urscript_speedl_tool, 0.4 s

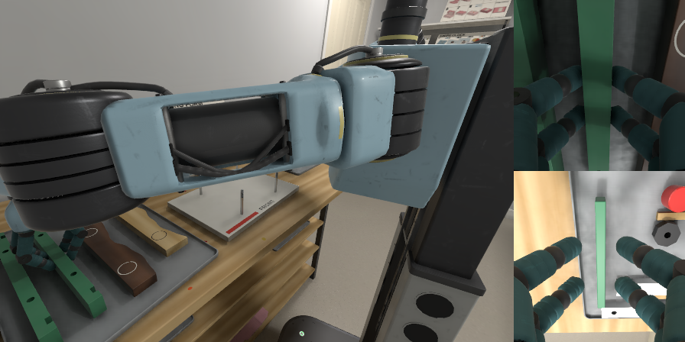R 247 261 969, 0 100 0, -74 0 68, 25, tips 19 -21 131, 19 20 131, -19 21 131, -19 -21 131. L -376 338 346, 0 100 0, 59 0 81, 13, tips 19 13 131, 19 -16 131, -19 -16 131, -19 14 131. Base. Camera 376, 1 39 92, 100 -4 0

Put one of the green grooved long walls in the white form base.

speedl(in_tool([0.000, -0.001, 0.000, 0.00, 0.00, 0.00]), a=5) # right
rq_move(198) # right
set_thumb([0.000, 0.000, 0.000]) # right
set_index([0.000, 0.000, 0.000]) # right
set_middle([0.000, 0.000, 0.000]) # right
set_ring([0.000, 0.000, 0.000]) # right
speedl(in_tool([-0.002, 0.000, -0.080, 0.00, 0.00, 0.00]), a=5) # left
rq_move(255) # left
set_thumb([0.000, -0.009, -0.009]) # left
set_index([0.000, 0.013, -0.017]) # left
set_middle([0.000, 0.012, -0.017]) # left
set_ring([0.000, -0.011, -0.016]) # left
set_base([0.000, 0.000, 0.000])
